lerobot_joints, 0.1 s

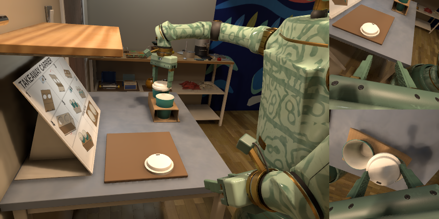R joints 106 60 -96 103 125 -106 25, 504 -321 133, 0 1 -100, 78 -62 -1, 73. L joints -27 132 -24 137 61 41 160, 342 243 87, 33 -75 -57, -91 -41 1, 55. Torso joints 246. Base. Camera 482 664 437, 0 -92 -40, -100 -3 8
{"right_j1.pos": 105.9, "right_j2.pos": 60.2, "right_j3.pos": -95.7, "right_j4.pos": 103.5, "right_j5.pos": 125.2, "right_j6.pos": -105.5, "right_j7.pos": 25.0, "right_grip.pos": 66, "left_j1.pos": -26.9, "left_j2.pos": 131.6, "left_j3.pos": -24.1, "left_j4.pos": 137.0, "left_j5.pos": 61.4, "left_j6.pos": 40.5, "left_j7.pos": 160.2, "left_grip.pos": 50, "t1.pos": 245.8, "forward.pos": 0.0, "left.pos": 0.0, "turn_left.pos": 0.0}

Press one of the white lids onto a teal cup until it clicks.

{"right_j1.pos": 104.7, "right_j2.pos": 62.1, "right_j3.pos": -95.1, "right_j4.pos": 101.0, "right_j5.pos": 124.4, "right_j6.pos": -105.3, "right_j7.pos": 20.8, "right_grip.pos": 65, "left_j1.pos": -27.0, "left_j2.pos": 131.5, "left_j3.pos": -24.1, "left_j4.pos": 136.8, "left_j5.pos": 61.2, "left_j6.pos": 40.7, "left_j7.pos": 160.3, "left_grip.pos": 50, "t1.pos": 245.8, "forward.pos": 0.0, "left.pos": -0.1, "turn_left.pos": 0.0}
